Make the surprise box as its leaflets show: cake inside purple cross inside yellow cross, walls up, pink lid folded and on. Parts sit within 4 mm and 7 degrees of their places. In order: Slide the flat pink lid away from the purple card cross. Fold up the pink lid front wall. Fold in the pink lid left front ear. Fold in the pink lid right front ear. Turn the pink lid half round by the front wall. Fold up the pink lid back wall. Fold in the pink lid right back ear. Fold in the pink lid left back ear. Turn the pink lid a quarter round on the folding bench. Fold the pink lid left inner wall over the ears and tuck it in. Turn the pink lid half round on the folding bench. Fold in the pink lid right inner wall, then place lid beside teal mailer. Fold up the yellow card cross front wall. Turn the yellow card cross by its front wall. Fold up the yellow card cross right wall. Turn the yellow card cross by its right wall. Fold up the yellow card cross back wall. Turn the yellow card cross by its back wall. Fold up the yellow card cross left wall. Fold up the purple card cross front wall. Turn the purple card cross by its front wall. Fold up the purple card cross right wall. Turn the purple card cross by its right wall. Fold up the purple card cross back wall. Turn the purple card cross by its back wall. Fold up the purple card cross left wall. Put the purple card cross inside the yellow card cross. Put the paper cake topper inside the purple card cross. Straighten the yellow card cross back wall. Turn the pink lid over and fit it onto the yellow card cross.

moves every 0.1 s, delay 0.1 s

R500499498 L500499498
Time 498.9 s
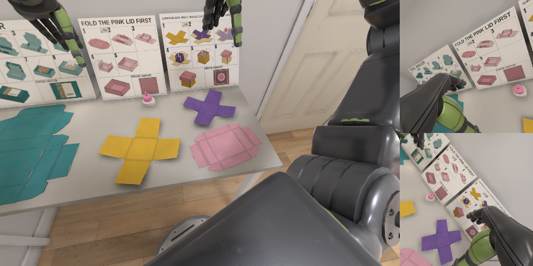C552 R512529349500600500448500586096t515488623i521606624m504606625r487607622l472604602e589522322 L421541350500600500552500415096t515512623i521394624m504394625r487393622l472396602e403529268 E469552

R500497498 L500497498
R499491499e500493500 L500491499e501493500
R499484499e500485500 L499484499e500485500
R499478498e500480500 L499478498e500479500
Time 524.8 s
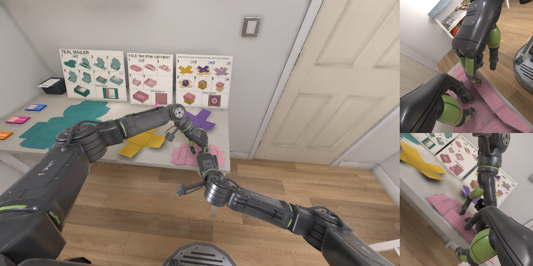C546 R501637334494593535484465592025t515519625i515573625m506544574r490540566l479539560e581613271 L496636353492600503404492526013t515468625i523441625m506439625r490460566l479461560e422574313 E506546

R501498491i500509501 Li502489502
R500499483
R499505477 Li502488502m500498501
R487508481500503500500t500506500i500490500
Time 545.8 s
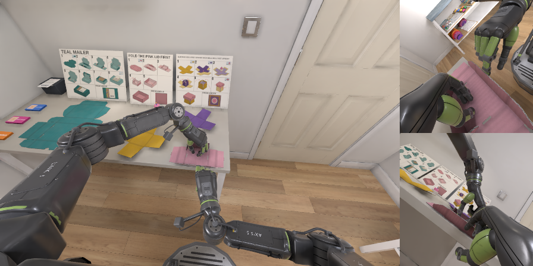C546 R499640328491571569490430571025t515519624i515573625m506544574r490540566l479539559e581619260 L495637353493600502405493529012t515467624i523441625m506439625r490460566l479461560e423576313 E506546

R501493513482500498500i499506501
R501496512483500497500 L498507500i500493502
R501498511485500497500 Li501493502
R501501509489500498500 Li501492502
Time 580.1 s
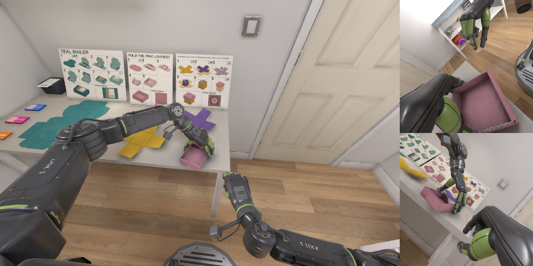C546 R524635316490581558487441580008t515530625i515564626m506543574r490540566l478539560e606609246 L498636352500600500407500537096t518516620i521398625m504401626r487403622l472402605e423572313 E506546

L503500496500521500500
L500501499t497491502i500511502m500507500l500501501
Lt501497501i500503501m500502500r500501500l500500501
Lt501501499i500498499m500499499r500499500l500499499
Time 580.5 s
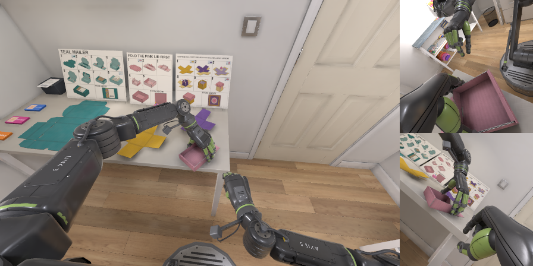C546 R524635316490581558487441580008t515530625i515564626m506543574r490540566l478539560e605609246 L499636351500600500419500559096t517516620i521399626m504401626r487403622l472401605e432572315 E506546

L499501499t501505498i500495498m500497500r500497500l500498498
Lt501506497i500496498m500495500r500496500l501497498
R500499500 Lt501504498r500495500l500495497
Li500495498
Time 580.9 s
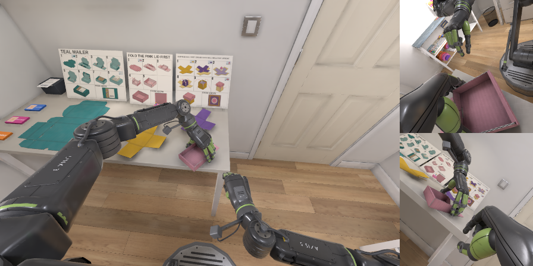C546 R524635316490581558487441580008t515530625i515564626m506543574r490540566l478539560e605609246 L499636351500600500419500558096t518523617i521396625m504397626r487400622l473403606e432572315 E506546

Lt501499500i500495497
Li500494497l499495498
Lt501495501i500495496
Lt502494502i500495495l500499499
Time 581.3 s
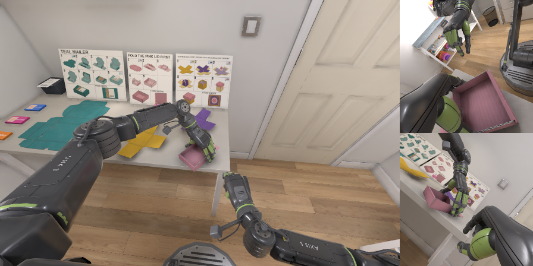C546 R524635316490581558487441580008t515530625i515564626m506543574r490540566l478539560e606609246 L499636351500600500419500558096t518525615i521393624m504395626r487397622l473399604e432572315 E506546

Lt501496502i500497497l499497498
L500497499t500499501i500500501m500501500
L500481499t497506497i500495498m500500499r500497499l499490493
L499465499500496500500t496504497i500500499m500503499r501498500l500499500
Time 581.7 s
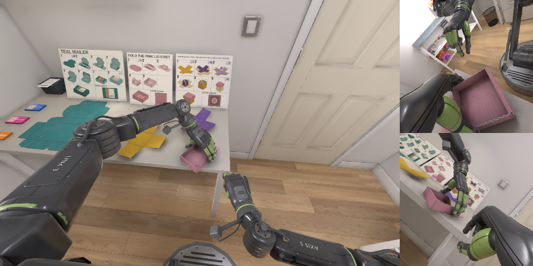C546 R524635316490581558487441580008t515530625i515564626m506543574r490540566l478539560e605609246 L499636351500600500419500558096t519523616i521389621m504394626r487396622l472396602e432572315 E506546

L497472498500478500500t497497502i500502499m500499498r501494497l500497499
L496489496500460500500t499492504i500504501m500492494r500489494l500493495e456490490
L495498495500455500500t499506495i500494497m500486493r500488493e457489488
L496499496501457500500t500502498e465482489
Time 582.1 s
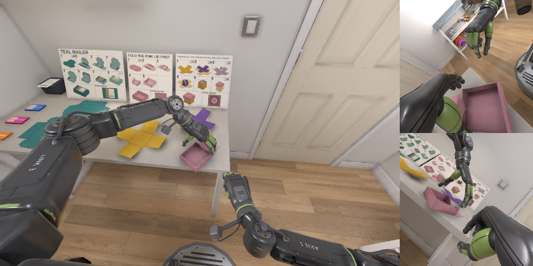C546 R524635316490581558487441580008t515530625i515564626m506543574r490540566l478539560e605609246 L498627350499600500403499522096t516520618i521390620m504391622r488387618l472389598e420567313 E506546

L497500497500461500500e477479493
L498498497500466499500t500497502
L498499497500470499500i500499500e492480498
L498499496499471499500
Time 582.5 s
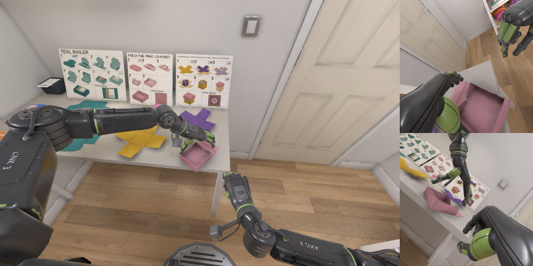C546 R524635316490581558487441580008t515530625i515564626m506543574r490540566l478539560e606609246 L496627350499600501405500468096t515524616i521383617m504382618r488382614l472385594e409559310 E506546

L497499496499470500500
L497499497500468500500
L497498498500467500500
L497499498500461500500e508513503
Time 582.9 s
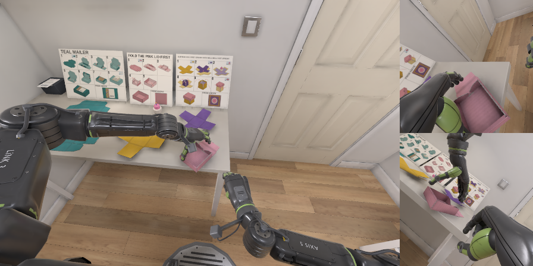C546 R524635316490581558487441580008t515530625i515564626m506543574r490540566l478539560e606609246 L495627348500600500429500429096t515524616i521382617m504382618r488382614l472385594e407556310 E506546

L497499498500454500500
L496499497501449500500e528512511
L496499496500447501500e535511513
L496499496500447501500e540513512
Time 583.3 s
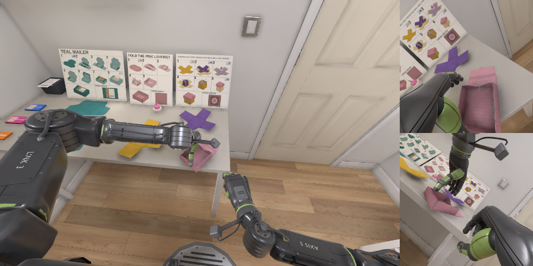C546 R524635316490581558487441580008t515530625i515564626m506543574r490540566l478539560e606609246 L494627348501600500491500400096t515524616i521382617m504382618r488382614l472385594e414562312 E506546

L496500496500447501500e541517509
L495499496500448501500e541509508
L495500495499448501500e542492509
L497499496499461501500e531485507
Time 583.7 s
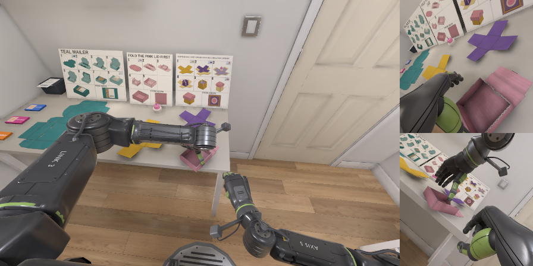C546 R524635316490581558487441580008t515530625i515564626m506543574r490540566l478539560e605609246 L491627346501600501564500423096t515524616i521382617m504382618r488382614l472385594e430567316 E506546

L499498497499482501500e515491503
hold
hold
L499501499500501500500i500501501m500501501r500501501l500501501
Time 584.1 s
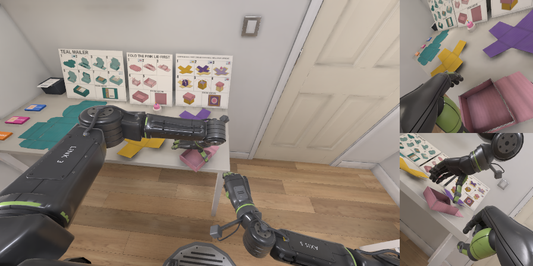C546 R524635316490581558487441580008t515530625i515564626m506543574r490540566l478539560e605609246 L491626345500600500581500442096t515524616i521382617m504382618r488382614l472385594e438563318 E506546

L501507499500506500500t500496502m500499500r500504503l500503503e501495501
L503515497500510500500t500491504i500505502m500502501e501494501
L502521497500507500500t500498501i500504502m500504502e503501500
L500525498t500496502i500504502m500502501r500504502l500504503
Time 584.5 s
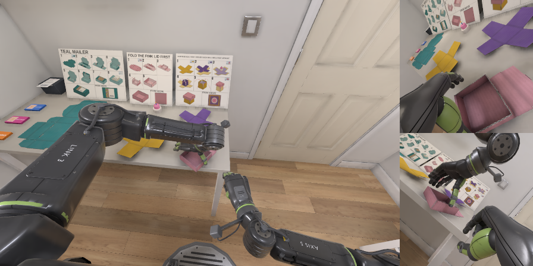C546 R524635316490581558487441580008t515530625i515564626m506543574r490540566l478539560e605609246 L492631345500600500576500434096t515519619i521385618m504383619r488385617l472388597e439562318 E506546

L499517499t500488504i500507503m500504501
Lt500499501i500503502m500504503r500505503l500504503
L500498500t500501500i500502502l500503502
Lt500503500i500500501m500503503
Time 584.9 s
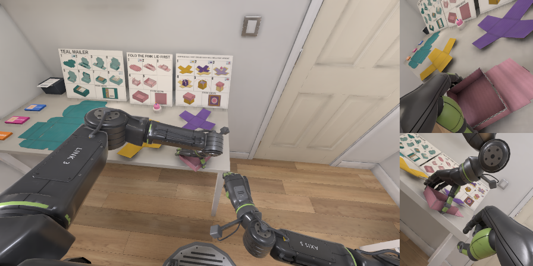C546 R524635316490581558487441580008t515530625i515564626m506543574r490540566l478539560e605609246 L492637345500600500575500434096t515514621i521390621m504387621r488389620l471392600e440565318 E506546

Lt500498501m500501500
Lt500484504i500509503m500505501
Lt500499501i500502501m500502501
Lt500493502i500505502m500502501r500504501l500503502
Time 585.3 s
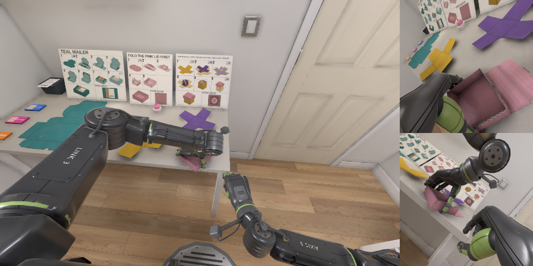C546 R524635316490581558487441580008t515530625i515564626m506543574r490540566l478539560e605609246 L492637345500600500575500434096t515510623i521393623m504391623r488391621l472394601e440565318 E506546

Lt501485503i500509503m500503501
Lt501474503i500514503m500506500
L499499499t501469502i499518504m500508501
L499499499t501479502i499514504m500504501
